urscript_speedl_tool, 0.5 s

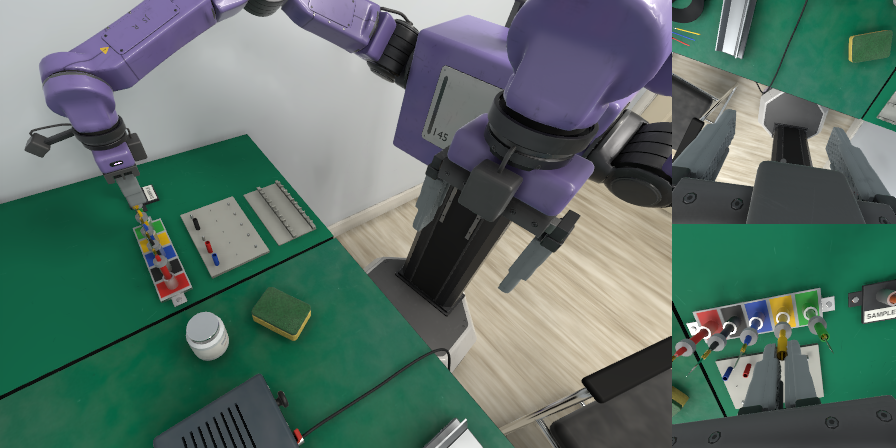R -345 456 458, 0 100 0, -57 0 82, 10. L 155 260 215, 0 100 0, -70 0 71, 94. Base. Camera 600, 6 74 67, 100 -7 0

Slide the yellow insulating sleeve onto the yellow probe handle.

speedl(in_tool([-0.001, 0.000, 0.038, 0.00, 0.00, 0.00]), a=5) # right
rq_move(232) # right
speedl(in_tool([0.000, 0.000, 0.000, 0.00, 0.00, 0.00]), a=5) # left
rq_move(0) # left
set_base([0.000, 0.000, 0.000])
